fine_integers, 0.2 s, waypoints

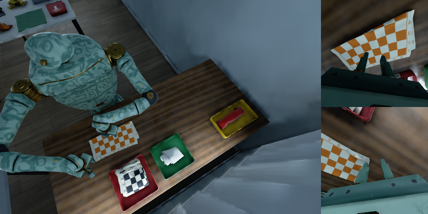R 512 -190 82, -3 -1 -100, 64 -77 -2, 35. L 404 -9 87, 6 -5 -100, 65 76 0, 35. Base. Camera 760 150 1005, -36 21 -91, 50 87 0
51156,-19004,8195,-29463,-10716,536,3542,40394,-854,8726,10590,28762,-429,3491,0,0,0

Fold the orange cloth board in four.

51061,-18702,8206,-30264,-8669,775,3542,38575,-3140,8500,8301,29491,-327,3490,-1,-3,-3
